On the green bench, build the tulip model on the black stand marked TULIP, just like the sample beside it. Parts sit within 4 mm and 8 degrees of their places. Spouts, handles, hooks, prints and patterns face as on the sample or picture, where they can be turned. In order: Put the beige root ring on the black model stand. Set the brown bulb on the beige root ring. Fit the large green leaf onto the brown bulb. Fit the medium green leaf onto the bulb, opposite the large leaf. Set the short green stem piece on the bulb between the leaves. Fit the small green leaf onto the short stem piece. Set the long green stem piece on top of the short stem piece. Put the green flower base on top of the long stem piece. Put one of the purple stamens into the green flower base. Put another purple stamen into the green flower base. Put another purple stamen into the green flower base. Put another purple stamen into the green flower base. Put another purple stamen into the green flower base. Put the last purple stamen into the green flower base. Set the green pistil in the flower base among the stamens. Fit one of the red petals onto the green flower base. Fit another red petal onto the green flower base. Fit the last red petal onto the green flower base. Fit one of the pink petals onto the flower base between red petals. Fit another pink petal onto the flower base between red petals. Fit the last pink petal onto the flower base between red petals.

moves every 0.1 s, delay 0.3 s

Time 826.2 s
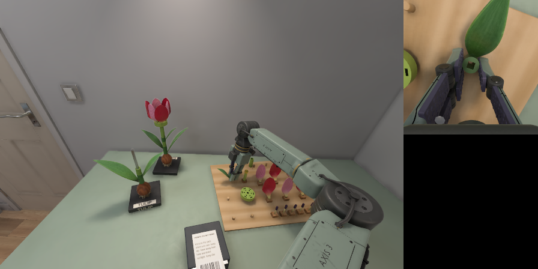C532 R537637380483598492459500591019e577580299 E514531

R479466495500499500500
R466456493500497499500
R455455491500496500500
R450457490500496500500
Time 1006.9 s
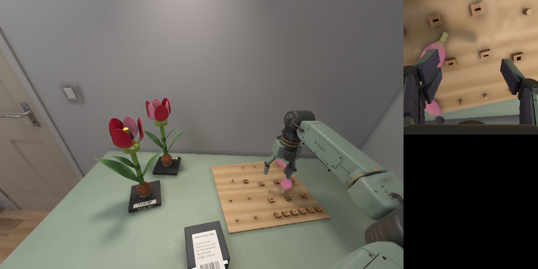C532 R584623368495600499400495507080e588573279 E514531

R506503501500497499500
hold
R499499501
R500502501
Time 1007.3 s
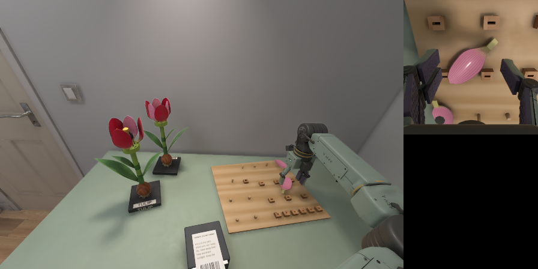C532 R600633368500600499401499487080e588578279 E514531

R499515502501501500500
R499528503
R499528502
R499519501
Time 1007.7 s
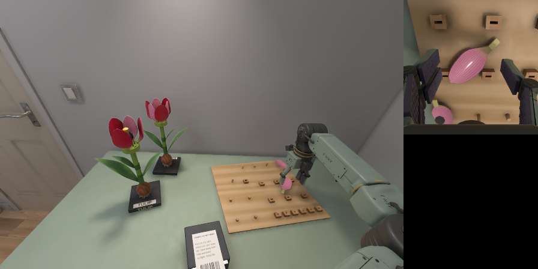C532 R600633368500600499401500487080e588578279 E514531

R499508500
hold
hold
hold
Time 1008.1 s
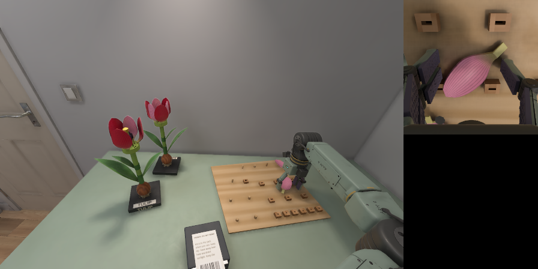C532 R600644369500600500401500487080e589583279 E514531

hold
hold
R500500499
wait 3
R507500501
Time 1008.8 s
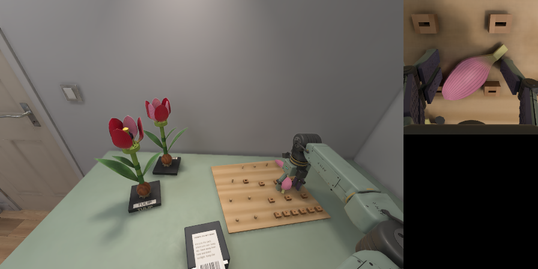C532 R600644368500600500401500487080e589583279 E514531

R513500500
R515500499
R515500497
R515500495
R514500493
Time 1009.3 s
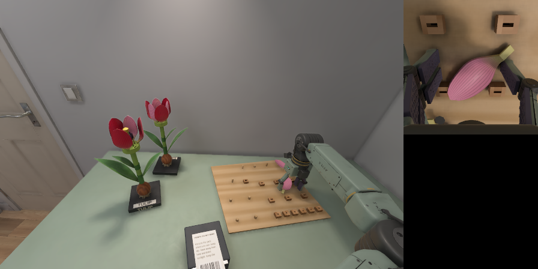C532 R603644368500600500401500487080e589583279 E514531

R514500492
R513500493
R508500495
hold
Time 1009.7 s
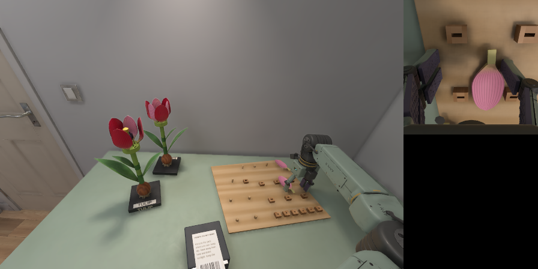C532 R609644367500600500401500487080e589583278 E514531

hold
hold
R490498504
R479496508500500499486
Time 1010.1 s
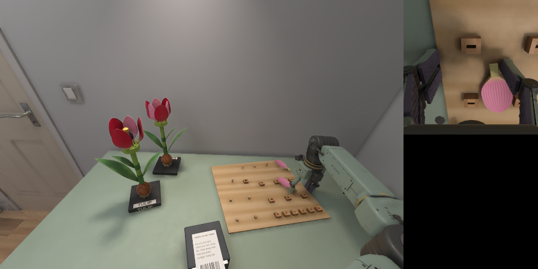C532 R612644364500600500401500487080e590583277 E514531

R475497511
R478499512500500500500
R487500508
hold
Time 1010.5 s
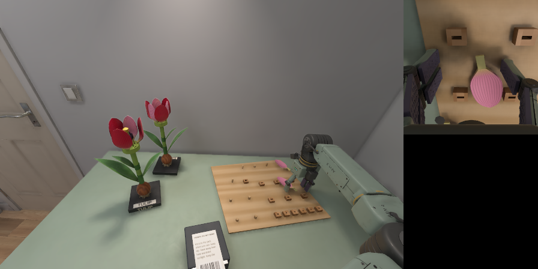C532 R606643367501600500401501487078e589583277 E514531

hold
R500500500501500500474
hold
R500500500500500500500
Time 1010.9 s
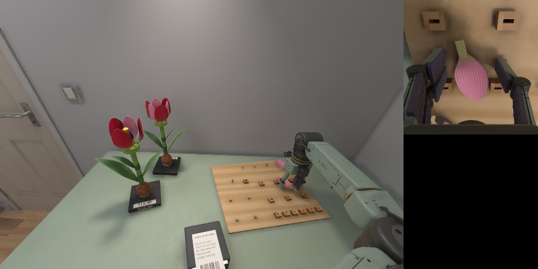C532 R602643369501600500401501487066e588582280 E514531

hold
hold
hold
hold
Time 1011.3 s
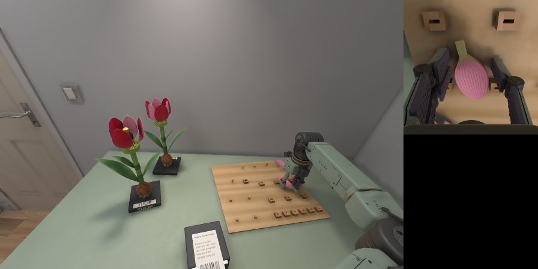C532 R602643369501600500401501487051e588582279 E514531

hold
hold
hold
R500489500
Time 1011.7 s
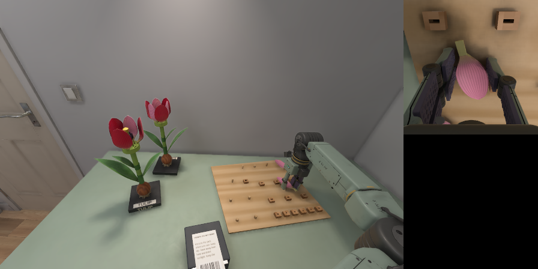C532 R602643369501600500401501487041e588582280 E514531

R498479502
R491479512
R484488523
R477495532
R474499535
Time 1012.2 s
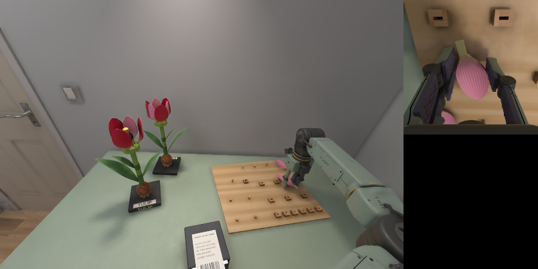C532 R601638370501600501401501487041e588580280 E514531

R473500536
R476501533
R484508522
R492516510
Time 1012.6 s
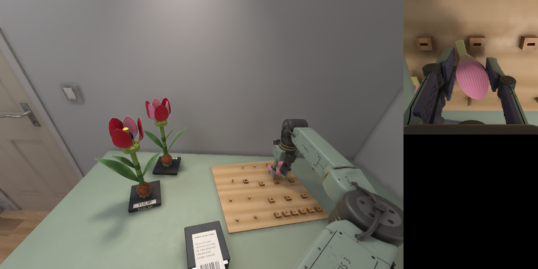C532 R590636386501600500401501487041e579579296 E514531

R498519503
R500516501
R501509500
R500503500500500500525
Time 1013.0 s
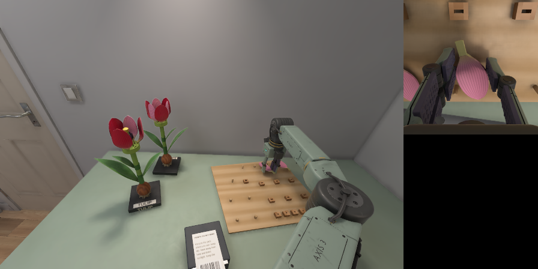C532 R585640392501600500401501487041e575580302 E514531

hold
hold
hold
hold
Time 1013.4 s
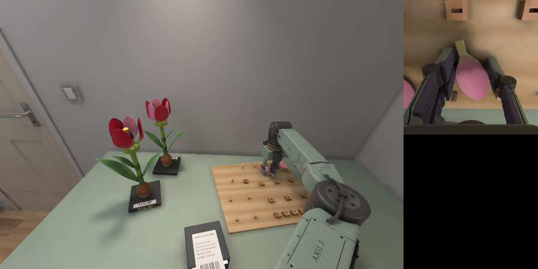C532 R585643392501600500401501487048e575582302 E514531

hold
hold
hold
R500499504499492501500
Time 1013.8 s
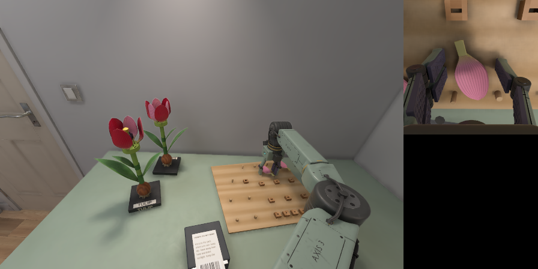C532 R585643392501600500401501487066e575582302 E514531

R499498508497485501500
R498499510496483501500
R498500508496485500500
R499500505498491500500
hold
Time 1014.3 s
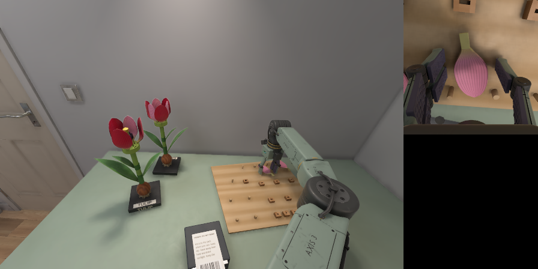C532 R585643394500600497404499474066e572582305 E514531

hold
R501500500500500500476
hold
hold
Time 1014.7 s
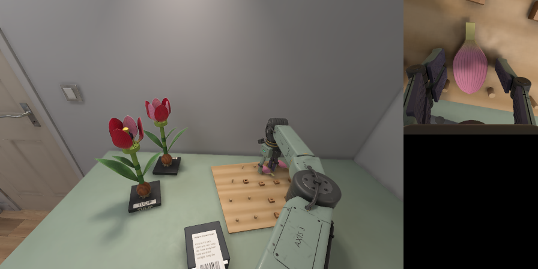C532 R585643396500600495407498463066e567582310 E514531

hold
hold
hold
hold
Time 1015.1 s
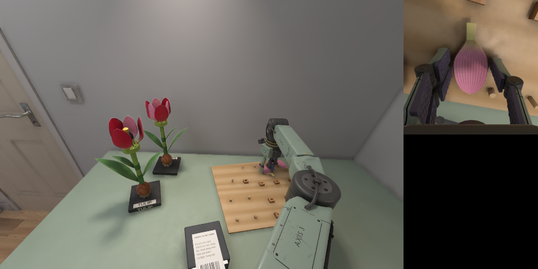C532 R585643396500600494407498463049e567582310 E514531

hold
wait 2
R500487500
R501474499502500500500
R507467496512502501500
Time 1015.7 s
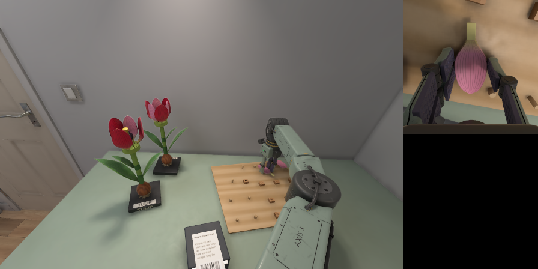C532 R585643396500600495407498463044e567582310 E514531

R514470492522504502500
R520474488530506504500e553508423
R521479486536506506500
R524483485539506508500
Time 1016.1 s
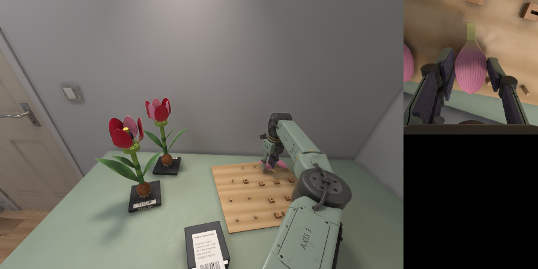C532 R587633395499600506406502465044e578577298 E514531

R524483484539505509500
R524485484539505510500
R524487484540505510500
R523492485539503511500
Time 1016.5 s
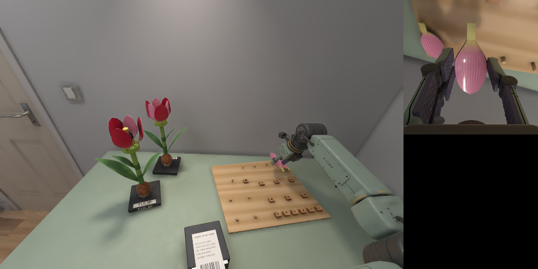C532 R596624389494583555403509476044e593591263 E514531

R523499485539503511500
R518514488533503509500
R512527492525502507500
R506522497514500504500
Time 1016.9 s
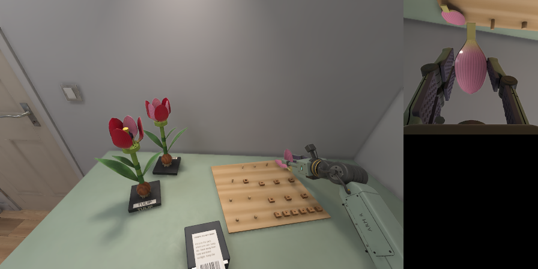C532 R605619383490546588401506485044e591614244 E514531

hold
R500501500
hold
hold
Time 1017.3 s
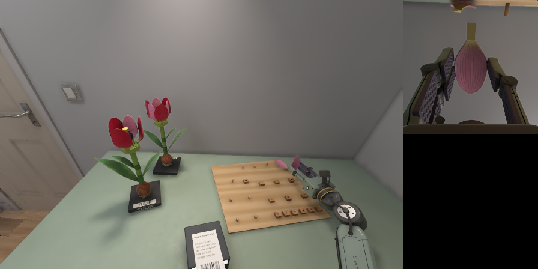C532 R610626379489509599401500489044e575642241 E514531

hold
R500503499
R500507498
R500509497
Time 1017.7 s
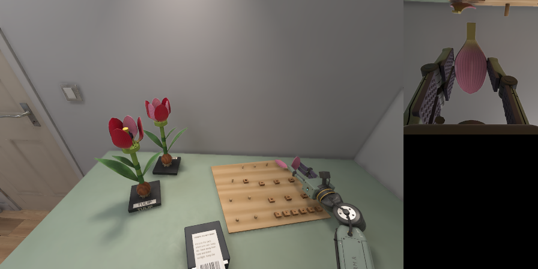C532 R610627379489509599401500489044e575642241 E514531

R499508497
hold
hold
hold
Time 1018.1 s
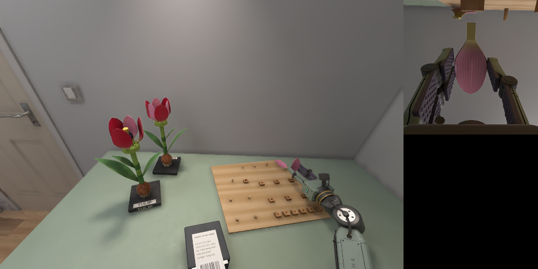C532 R610629378489509599401500489044e573644240 E514531

R500501502
R500503503
R500503503
R500502502
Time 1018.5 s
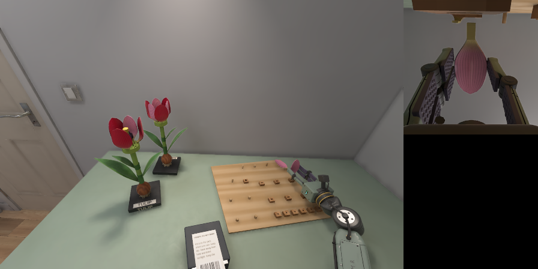C532 R610630378489509599401500489044e573644241 E514531

R500501501
R500501500
R500502500
R500503499
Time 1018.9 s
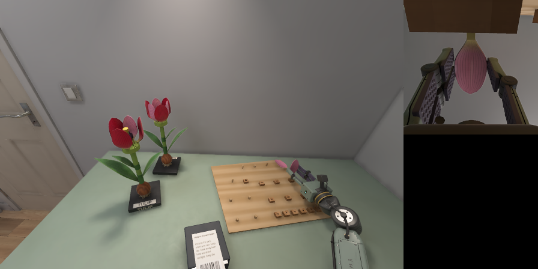C532 R610631379489509599401500489044e573644241 E514531

hold
R500502500
hold
hold
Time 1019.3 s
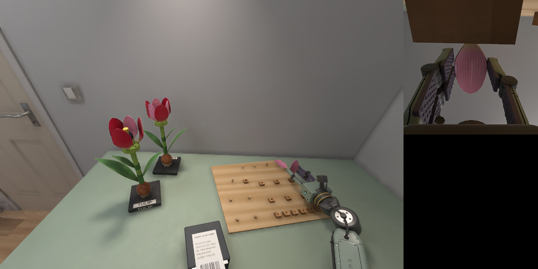C532 R610632379489509599401501489044e573645241 E514531

hold
R499503500
R499505500
R500506500
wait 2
R499503501
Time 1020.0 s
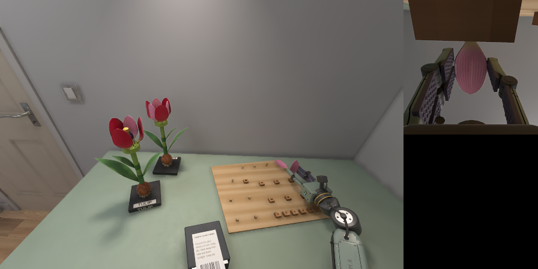C532 R610632379489509599401501489044e573645242 E514531

R499501502
R499499502
R500497501
hold
hold
